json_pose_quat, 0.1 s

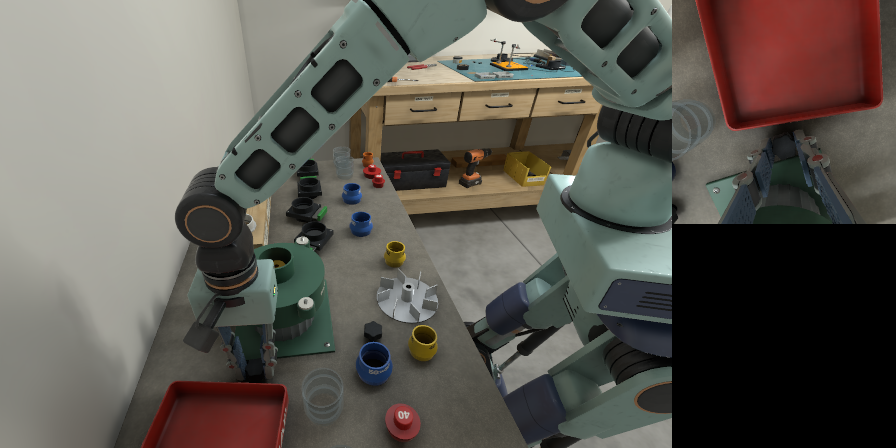R 551 271 30, 0 0 -100, 96 26 0, 29. Base. Camera 356 551 505, 18 -80 -57, -98 -21 -2
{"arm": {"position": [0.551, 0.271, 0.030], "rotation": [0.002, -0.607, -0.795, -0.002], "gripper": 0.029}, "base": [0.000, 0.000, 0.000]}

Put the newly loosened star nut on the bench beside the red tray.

{"arm": {"position": [0.551, 0.271, 0.024], "rotation": [0.003, -0.606, -0.796, 0.000], "gripper": 0.000}}
